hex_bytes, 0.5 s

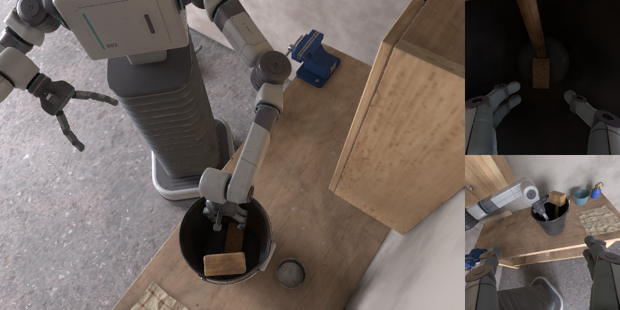R -453 876 518, 68 64 -36, -61 23 -76, 126, tips 0 -75 146, 12 74 147, -12 74 147. L -134 1190 331, 2 99 -14, -98 5 19, 69, tips 0 43 146, 12 -43 147, -12 -42 147. Camera 1381, -9 90 42, 100 10 0

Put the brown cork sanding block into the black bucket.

8027FB80380080080000080080080080080080080080080079B80429D912C097F373A800800800800800800800800800
